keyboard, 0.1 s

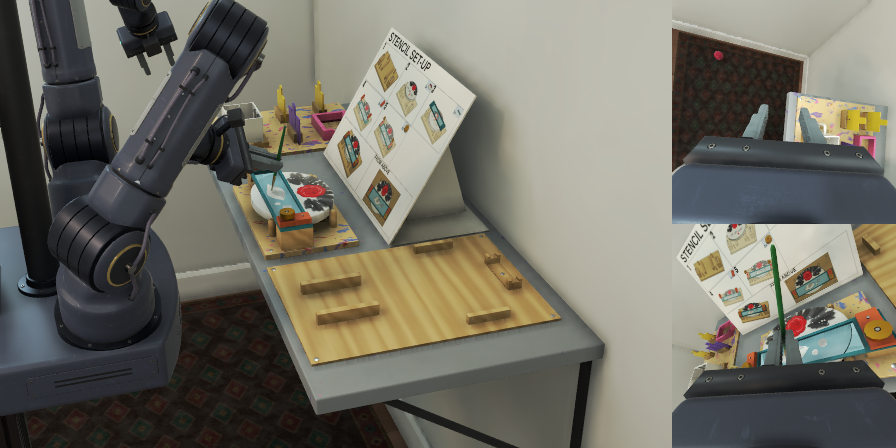R -120 719 1602, 74 46 49, 23 50 -83, 5. L -390 673 2025, 8 84 54, 92 -27 28, 45. Base. Camera 838, -1 47 88, 100 1 0

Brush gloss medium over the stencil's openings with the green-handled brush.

R> d1 s5 x4
